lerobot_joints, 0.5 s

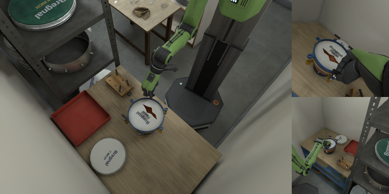R joints 4 3 106 -73 4, 505 -175 174, 0 0 -100, 100 -7 0, 6, tips 15 37 124, 24 57 126, 6 58 126, -10 40 63. Torso joints 895. Base. Camera 944 79 1116, -38 -25 -89, -55 84 0
{"j1.pos": 4.0, "j2.pos": 2.7, "j3.pos": 105.6, "j4.pos": -72.6, "j5.pos": 4.5, "grip.pos": 6, "thumb_x.pos": 14.8, "thumb_y.pos": 37.0, "thumb_z.pos": 124.5, "index_x.pos": 24.0, "index_y.pos": 57.4, "index_z.pos": 125.6, "middle_x.pos": 6.0, "middle_y.pos": 57.7, "middle_z.pos": 125.6, "ring_x.pos": -10.0, "ring_y.pos": 40.2, "ring_z.pos": 63.4, "t1.pos": 895.3, "forward.pos": 0.0, "left.pos": 0.0, "turn_left.pos": 0.0}

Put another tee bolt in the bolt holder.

{"j1.pos": 6.5, "j2.pos": 4.1, "j3.pos": 112.3, "j4.pos": -81.9, "j5.pos": 6.7, "grip.pos": 0, "thumb_x.pos": 15.8, "thumb_y.pos": 48.0, "thumb_z.pos": 120.5, "index_x.pos": 22.9, "index_y.pos": 51.1, "index_z.pos": 123.7, "middle_x.pos": 6.0, "middle_y.pos": 51.7, "middle_z.pos": 122.6, "ring_x.pos": -9.9, "ring_y.pos": 40.2, "ring_z.pos": 58.6, "t1.pos": 895.3, "forward.pos": 0.0, "left.pos": 0.0, "turn_left.pos": 0.0}
